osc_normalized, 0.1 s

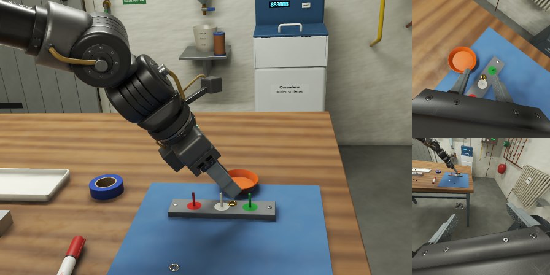R 421 -89 287, 30 88 -37, 92 -17 35, 110. L 366 781 53, 54 18 -82, 31 -95 0, 50. Camera 368 129 423, -4 91 -41, 100 1 -6

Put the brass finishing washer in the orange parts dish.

[0.000, 0.000, 0.000, 0.000, 0.000, 0.000, -1.00, 0.014, -0.011, -0.007, 0.000, 0.000, 0.007, 0.59]
